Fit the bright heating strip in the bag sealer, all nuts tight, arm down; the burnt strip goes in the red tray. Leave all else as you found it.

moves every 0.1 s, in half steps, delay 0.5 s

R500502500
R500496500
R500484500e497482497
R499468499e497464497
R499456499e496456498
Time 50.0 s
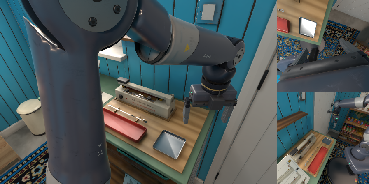C536 R550596339500600500600500499110e486502295

R500452500e494456497
R500456500e496458498
R500462500e499458499
R499464499e499458499
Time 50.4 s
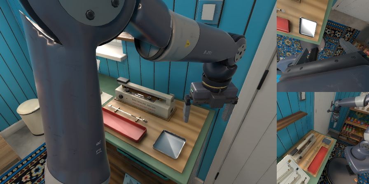C536 R550592339500600500600500499110e486499295

R499464499e499458499
R500472500e501460501
R500488500e501476501
hold
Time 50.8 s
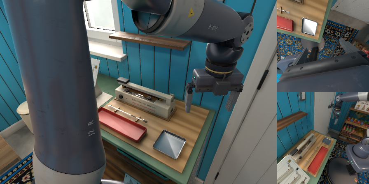C536 R550581339500600500600500499110e486489295

hold
hold
hold
hold
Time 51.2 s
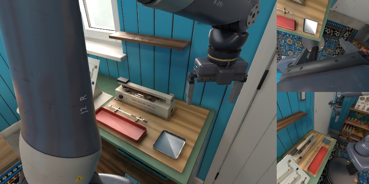C536 R550575339500600500600500499110e486482295

B504506500
B511516500
B518527500
B524537500
B529544500
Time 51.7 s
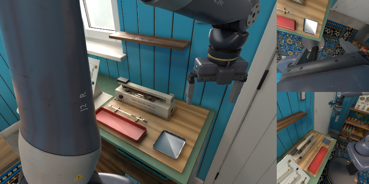C536 R550575339500600500600500499110e486482295

R497502503 B532549500
B532549499
B531546499
B527540500
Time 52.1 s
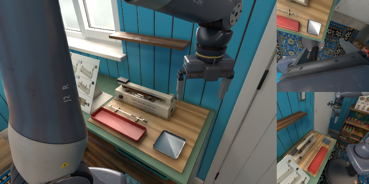C536 R539575346500600500600500499110e475482302

B521532500
B514521500
B506509500
hold
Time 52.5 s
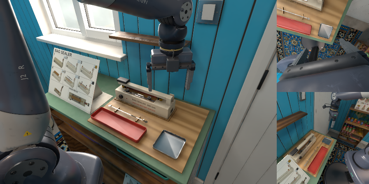C536 R518575360500600500600500498110e455482317

hold
hold
hold
hold
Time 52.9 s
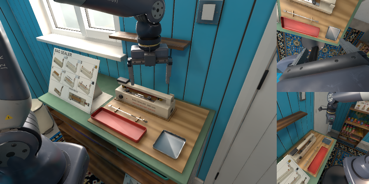C536 R508575367500600500600500498110e445482323

hold
R489510524500492500460
R480518552500484500460
R469524578500472500460
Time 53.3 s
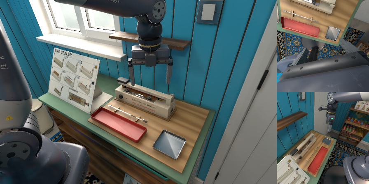C536 R508575367500600500600500498110e445482323

R463530595500462500500
R458532605500456500460
R457532606503452500460
R455532607503448500465
R457532606501448501500
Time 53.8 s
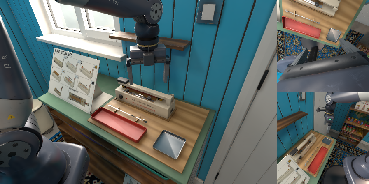C536 R505577374500600500600500507110e446483328

R460534606501450501500
R460534606501452499500
R461530599501458499500
R464526588503464500500
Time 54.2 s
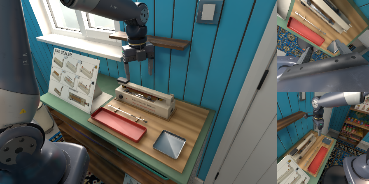C536 R496584398500600500591500541076e449488341

R472522570501474501500
R481516547501484501500
R491508522
R497502506501498499500
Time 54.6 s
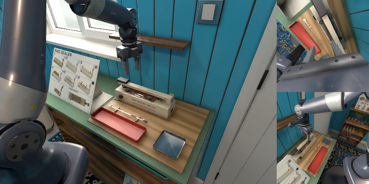C536 R487591421500600499570500572054e450497357

hold
hold
hold
R500502497
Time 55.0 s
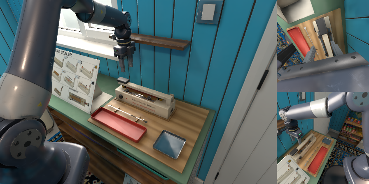C536 R482595435500600499557501583054e449502365

R502502496
hold
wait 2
R484520509
R470542520
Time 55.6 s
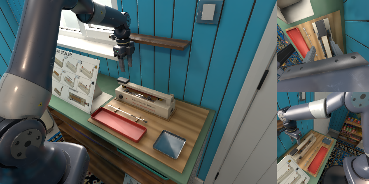C536 R482595435500600500556500583054e449502365

R458562534
R452570539
R458570534501498501500
R471560522
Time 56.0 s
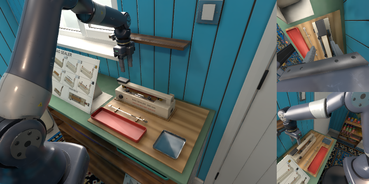C536 R480597436500600500556500583054e449503366

R484544509
R494530503
R500520497
R501516499
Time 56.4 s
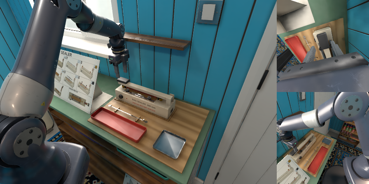C536 R471611444500600500556500583054e447511375

R501510499
hold
hold
hold
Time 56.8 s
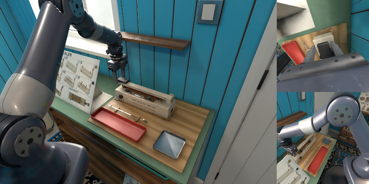C536 R469619445500600500556500583054e447515378

R497500500
R497500503500502500500
hold
hold
hold
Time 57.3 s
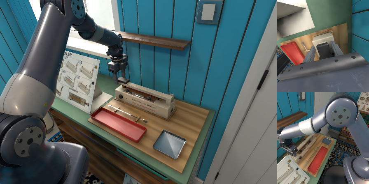C536 R469620446500600500556500583054e447515378

R500502497500500500472
hold
hold
hold
hold
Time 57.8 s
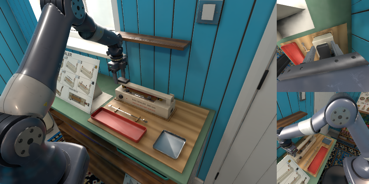C536 R469620446500600500556500583054e447516379

hold
hold
hold
R500484497500500497500
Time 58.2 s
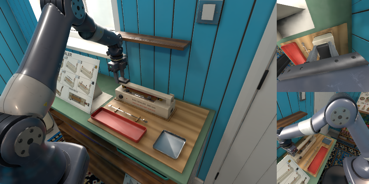C536 R469620446500600500556500583038e447516379

R503466494499500496500
R507444493496500493500
R512430489493500490500
R516418485493500487500
R525408482492500486500
R532404476491500487500
R539402472492498486500
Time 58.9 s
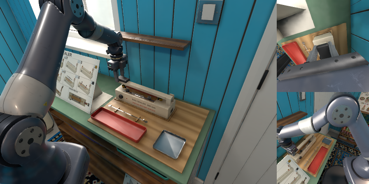C536 R469615446500600500556500583038e446512376

R545406466492498486500
R551410464491498487500
R557416461491498484500
R561422457491500484500
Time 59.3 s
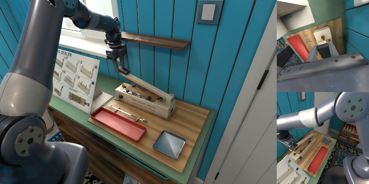C536 R473597443507600495557500582037e444505370

R567428454491498484500
R572432452491498484500
R577438447491500484500
R581444446491500484500
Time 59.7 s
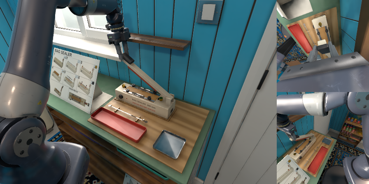C536 R483576436514598490556500583038e445500364

R583452445491498484500
R584460443491498484500
R587468441491498484500
R590474441491500484500
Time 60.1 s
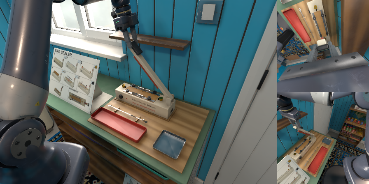C536 R497560427523596484556500583037e448497359

R591484439491498484500
R591490439491498484500
R587498444492500486500
R583504445492498486500
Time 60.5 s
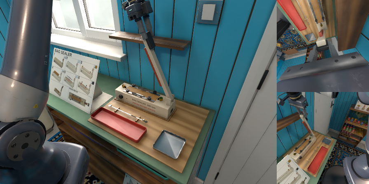C536 R514549415531593479556500583038e453496354

R575510452491498487500
R567514457493498487500
R555514462493500490500
R545514472495500491500
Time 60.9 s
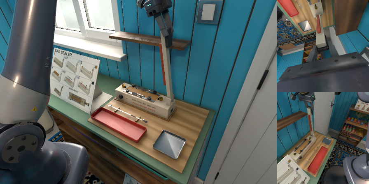C536 R534545402538589474557500582037e459496351

R535512479496498493500
R526510484496498493500
R514508492
hold
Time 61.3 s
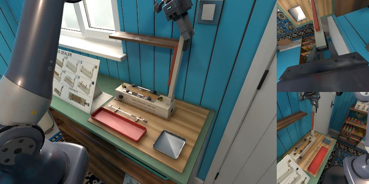C536 R549546391544585470556500583038e464498348

hold
R499502499500500500500
hold
hold
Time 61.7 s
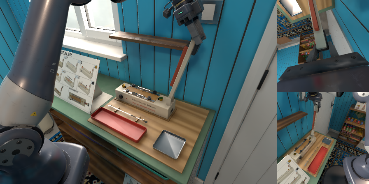C536 R556548387546583468556500583038e466499348

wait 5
R499502499500500500516
hold
hold
hold
R496500501
R488498508499498499500
